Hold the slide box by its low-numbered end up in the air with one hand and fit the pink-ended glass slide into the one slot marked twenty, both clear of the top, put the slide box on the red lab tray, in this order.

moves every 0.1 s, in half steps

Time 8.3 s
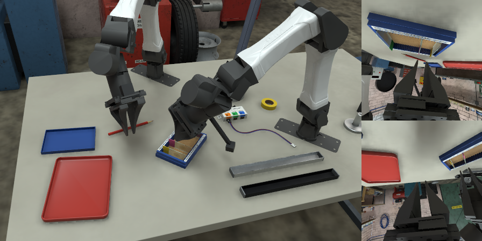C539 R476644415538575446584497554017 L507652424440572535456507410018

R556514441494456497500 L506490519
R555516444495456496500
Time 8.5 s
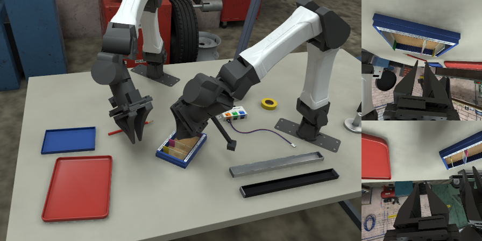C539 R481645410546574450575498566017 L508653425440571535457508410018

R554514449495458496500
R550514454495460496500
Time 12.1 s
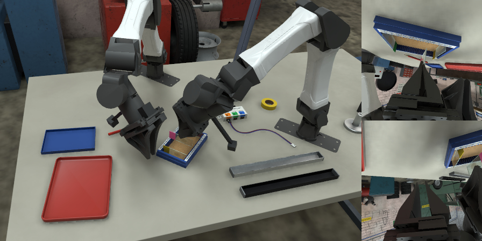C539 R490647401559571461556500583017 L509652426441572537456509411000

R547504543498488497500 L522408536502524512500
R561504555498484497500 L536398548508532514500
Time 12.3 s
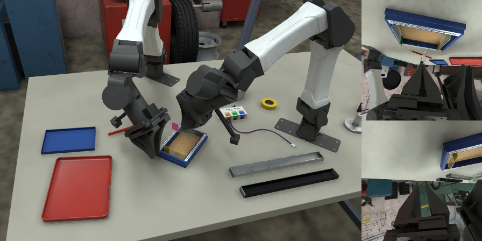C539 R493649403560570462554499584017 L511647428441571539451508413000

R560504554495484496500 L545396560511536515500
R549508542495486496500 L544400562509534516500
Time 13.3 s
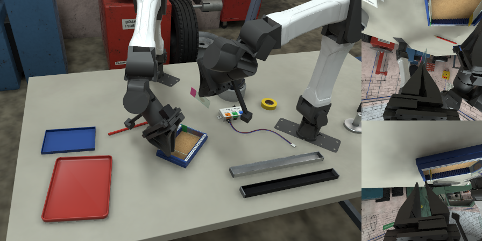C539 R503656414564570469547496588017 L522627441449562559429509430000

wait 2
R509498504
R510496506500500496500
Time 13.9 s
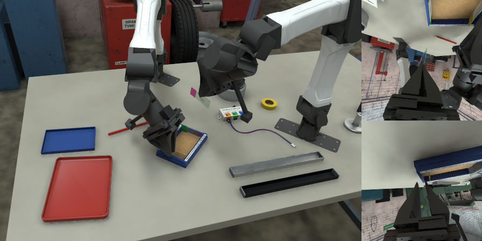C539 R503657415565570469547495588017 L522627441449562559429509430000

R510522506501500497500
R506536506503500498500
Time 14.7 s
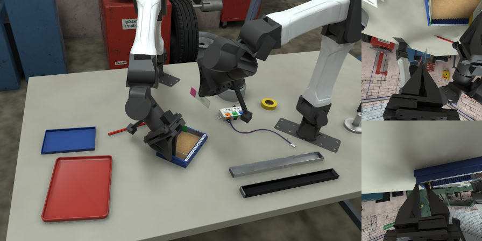C539 R504661415565569469547495588017 L522627441449562559429509430000

hold
R507518508
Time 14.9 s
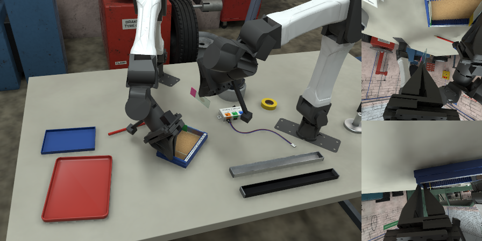C539 R503661414565569468547496588007 L522627441449562559429509430000

hold
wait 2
R505492502502500499500 L487492501502502503500
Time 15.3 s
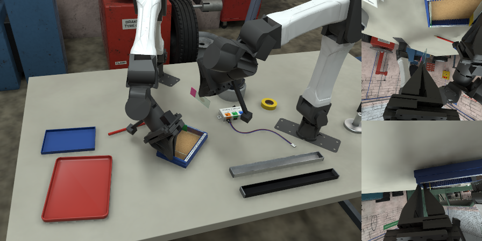C539 R504661414565569468547496588007 L522627441449562559429509430000

R505468497499500498500 L475500496504500503500
R501446497500504500500 L467504494
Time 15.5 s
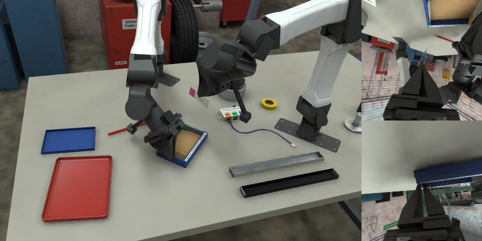C539 R504661415565569469547495588007 L521627440449562560429509430000

R497428499497508502500 L469506494504500503500
R489412509497520502500 L478504494
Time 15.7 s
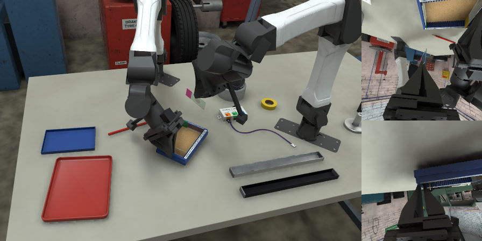C539 R503658416564571470549493587007 L518628439448561560430509430000

R480402518496530500500 L486500499
R480414525496536500500
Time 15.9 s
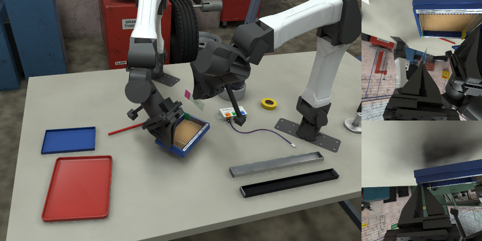C539 R501650417560571463557494582007 L517629439449561560429510430000

R478440526496538500500
R480468522497532499500
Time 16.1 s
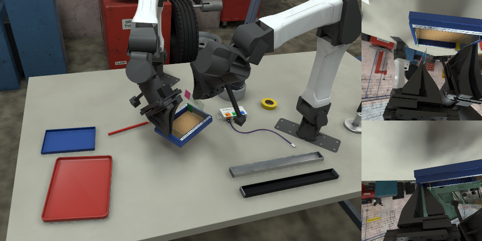C539 R499644419555571455567496575007 L517629439449561560430510430000

R485484518498524501500
hold
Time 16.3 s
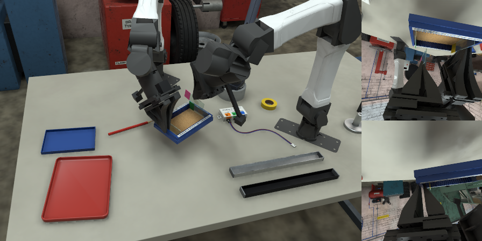C539 R498644422551571452572495569007 L517629439449561560430510430000

hold
R496482497495504498500
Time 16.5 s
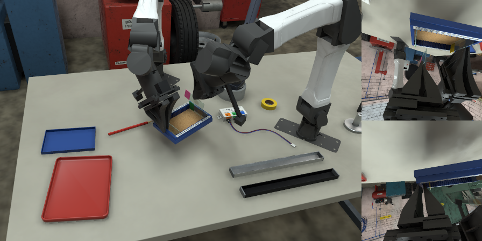C539 R498644422550572452573495568007 L517629439449561560430510430000

hold
hold
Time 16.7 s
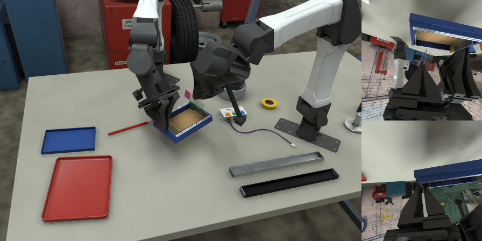C539 R498644422550572451574495568007 L517629439449561560430510430000

hold
L495508498504498500500
L498520497506498499500
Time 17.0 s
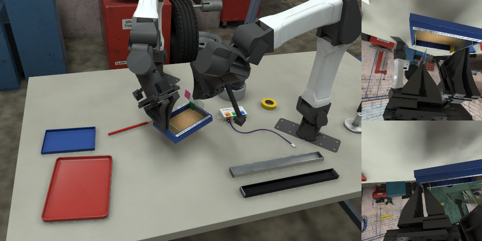C539 R498644422550572451573495568007 L517629439448561560430510429000

L499530498508498498500
L501538497509498495500
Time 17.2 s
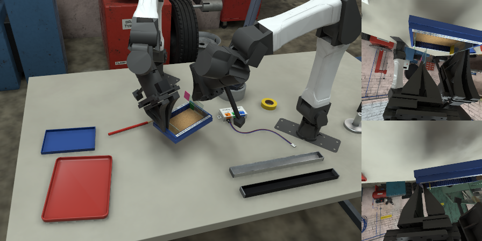C539 R498644422550572451573495568007 L517630439448560561430511429000

L498536497509498495500
L496528497
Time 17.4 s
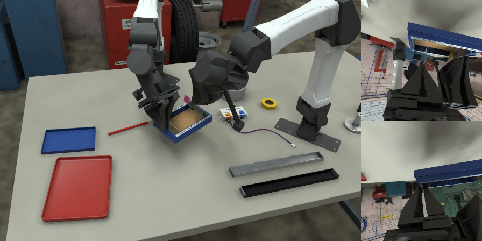C539 R498644422550572451573495568007 L517633439449560562431514429000

L497518499
hold
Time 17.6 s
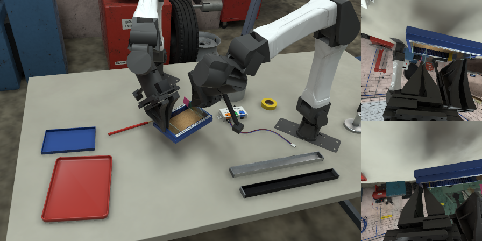C539 R498644422550572451573495568007 L517635439449560562431514429000

hold
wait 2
L500512500504500500500
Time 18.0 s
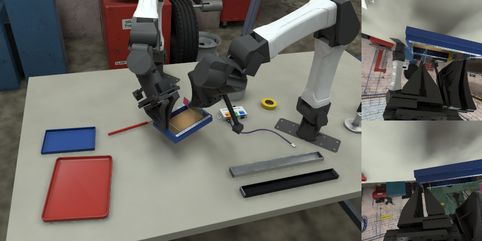C539 R498644422550572451573495568007 L517635439449560562431514429000

L500516500503502501500
L500518500
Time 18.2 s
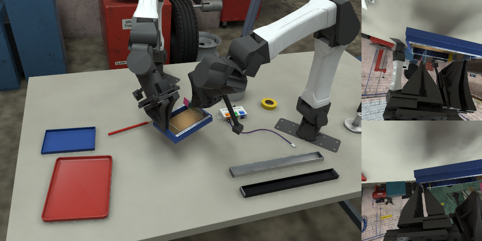C539 R498644422550572451573495568007 L517635439449559562430514430000

L500518500
L500516500
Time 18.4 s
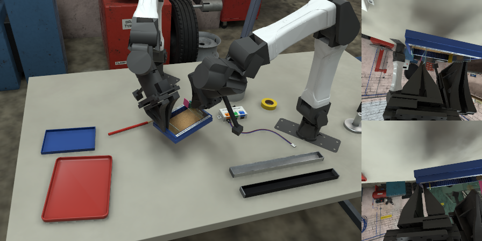C539 R498644422550572451573495568007 L517636439449559562430513430000

L500514500
L504514500503500498500
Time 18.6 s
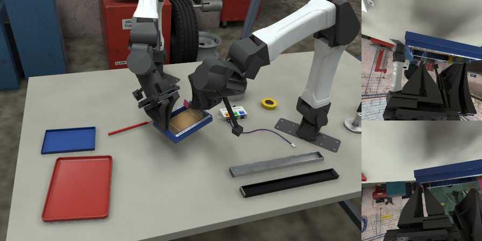C539 R498644422550572451574495568007 L517636439449559562430513430000

L509514500504500495500
L505512502502500495500
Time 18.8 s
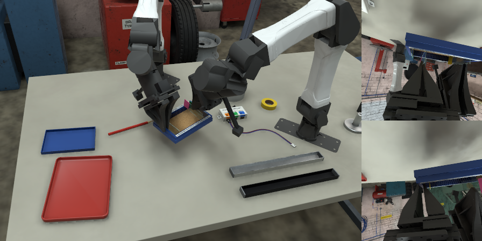C539 R498644422550572451574495568007 L517637439449560562430514430000

L501510502498500492500
L499512503494500490500
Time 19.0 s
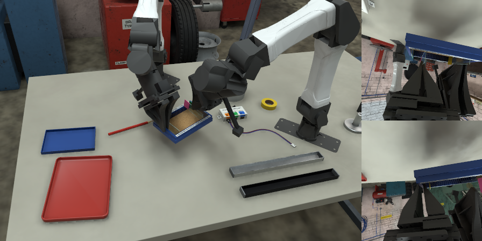C539 R498644422550572451574495568007 L517637439449560562430514430000

L500516500491500489500
L499518503491500489500
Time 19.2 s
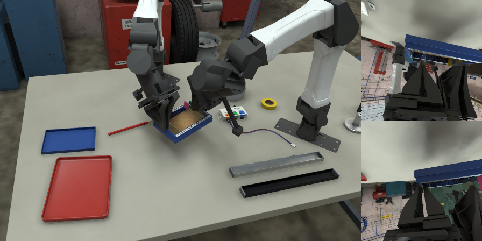C539 R498644422550572451574495568007 L517638439451562561430514430000

L498518501491500489500
L494518501491500491500
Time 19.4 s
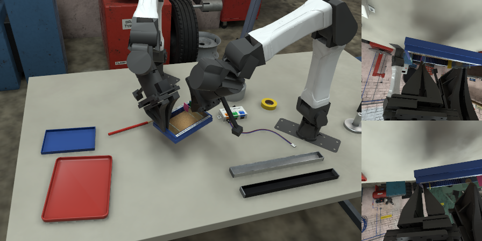C539 R498644422550572451574495568007 L517639439453565560430514430000

L488516500491500496500
L487510498
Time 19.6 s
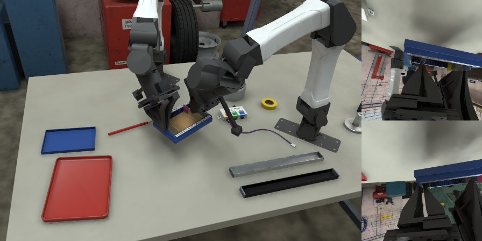C539 R497644422549572451574495567007 L517641440454568558431513429000

hold
hold
hold
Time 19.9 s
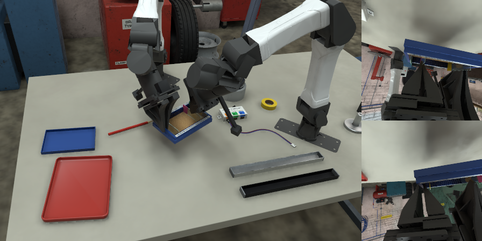C539 R497644422549572451574495567007 L517641440454568557431513429000

hold
L491506500
L489504501500502500517
hold
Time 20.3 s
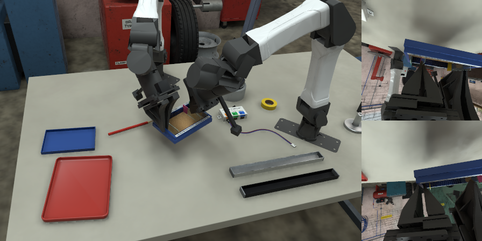C539 R497644422549572451574495567007 L517641440454568557430513429006

L492504502
hold
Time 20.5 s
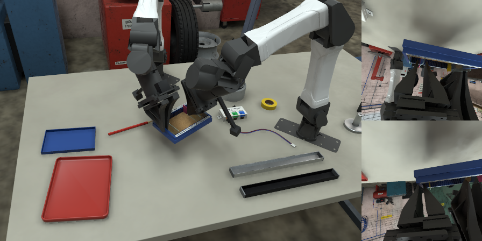C539 R497644422549572451574495567007 L516641440454568557430513429017

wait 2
L498482497499500503500
L503464494497498504500
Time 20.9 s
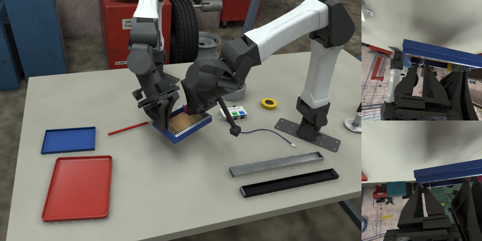C539 R497644422549572451574495567007 L516641439454568557431513429017

R494486494496508497500 L505448497498500505500
R486488492495516498500 L512438500501500506500
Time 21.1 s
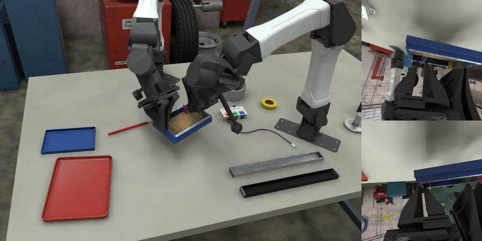C539 R497644422548572451575495566007 L517638439455568557431514429017

R478488489496526500500 L530440508501500506500
R470490487496534500500 L552452519502500503500
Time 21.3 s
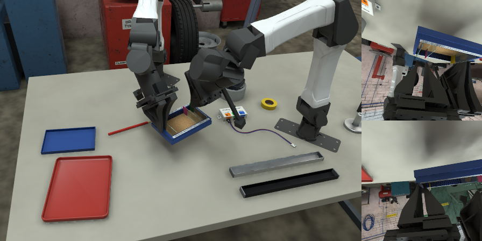C539 R496644422546572448578496563007 L519635440454568558431514429017

R463490484496540500500 L572462531501500502500
R459490484496544500500 L585474537502500499528
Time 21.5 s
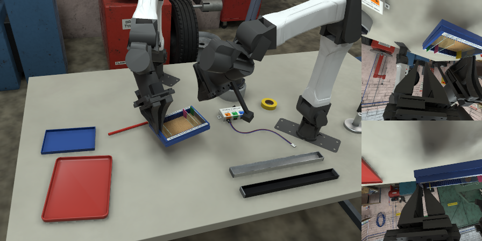C539 R492645420537573443586496550007 L525630442453567557430512429017

R459488484496544500500 L577484535
R459490484494544501500 L555492524
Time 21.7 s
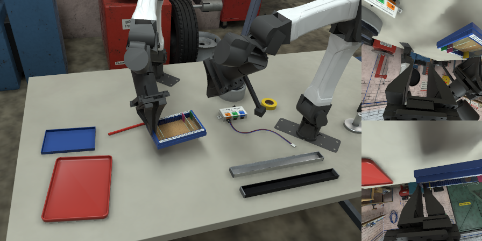C539 R489645420530574440591496541007 L531628445453567558430512429036

R461500483497544502500 L534498515
R461506483498544501500
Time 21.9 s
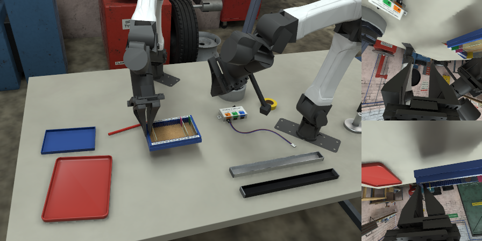C539 R485647418518575436597497524007 L535627446453567557430512429045

R459498477496544500500
R457494472496544500500
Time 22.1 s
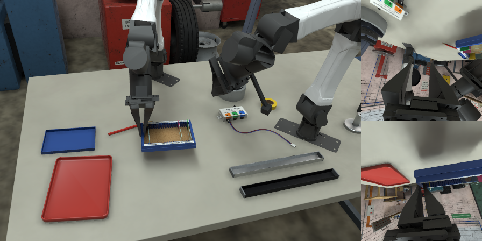C539 R481646417508574433599498510007 L535627446453567558430512429045

R458496473496544500500
R458496473496546500500
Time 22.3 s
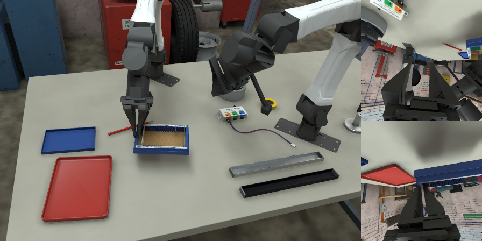C539 R477647416498575434600498496007 L535627446453567558430512429045

R459496477497546502500
R458496478497546502500
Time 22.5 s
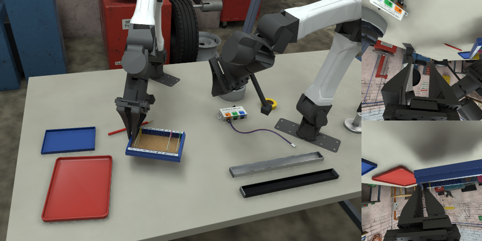C539 R474648415488575435598499481007 L535627446453567558430512429045

R456494479497546502500
R459496477497544502500
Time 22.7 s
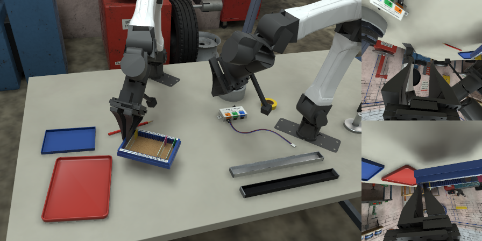C539 R470649414478575438594500467007 L535627446453567558430512429045

R458496478497546502500
R456496479498546501500
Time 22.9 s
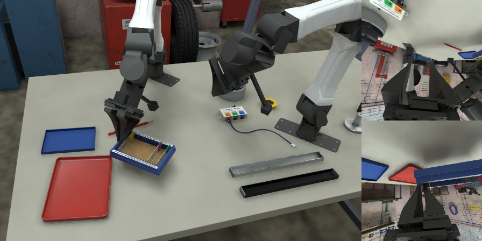C539 R466649413469575442589501454007 L535627446453567558430512429045

R455496482498546501500
R455496482497546502500
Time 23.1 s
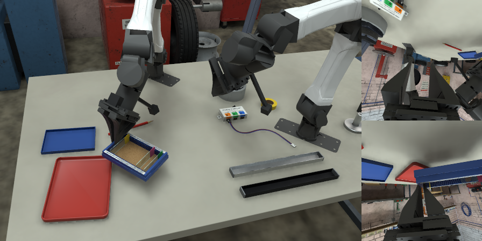C539 R462649412460576448581502441007 L535627446453567558430512429045

R456496483495546503500
R455494482495546503500
